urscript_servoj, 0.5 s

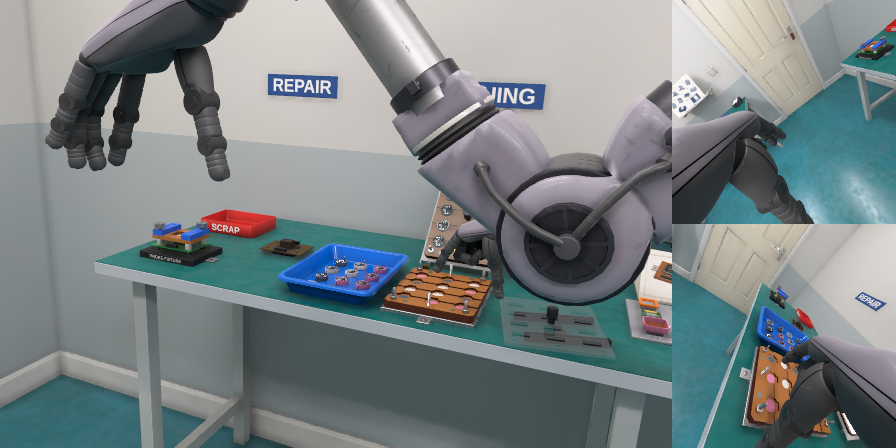R joints -16 -1 109 -23 -51 25, 409 -319 89, 13 -13 -98, 93 -32 17, 71, tips 15 -12 123, 26 104 124, 5 44 74, -11 40 66, -27 38 59. L joints 34 -2 107 -2 -103 -1, 579 258 348, 0 0 -100, -100 0 0, 96, tips 15 12 123, 26 -105 124, 5 -106 125, -16 -106 122, -40 -102 103. Torso joints 552. Base. Camera 254 633 421, 38 -89 -25, -91 -41 4
servoj([-0.2818, -0.0248, 1.9041, -0.4087, -0.8880, 0.4325]) # right
rq_move(65) # right
set_thumb([0.015, -0.012, 0.123]) # right
set_index([0.026, 0.104, 0.124]) # right
set_middle([0.005, 0.044, 0.074]) # right
set_ring([-0.011, 0.040, 0.066]) # right
set_little([-0.027, 0.038, 0.059]) # right
servoj([0.5850, -0.0424, 1.8647, -0.0427, -1.8036, -0.0124]) # left
rq_move(0) # left
set_thumb([0.015, 0.012, 0.123]) # left
set_index([0.026, -0.105, 0.124]) # left
set_middle([0.005, -0.106, 0.125]) # left
set_ring([-0.016, -0.106, 0.122]) # left
set_little([-0.040, -0.102, 0.103]) # left
set_torso([0.552])
set_base([0.000, 0.000, 0.0000])

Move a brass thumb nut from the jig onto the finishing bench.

servoj([-0.2131, 0.1031, 1.8391, -0.3414, -0.8714, 0.3426]) # right
rq_move(132) # right
set_thumb([0.015, 0.003, 0.125]) # right
set_index([0.024, 0.083, 0.126]) # right
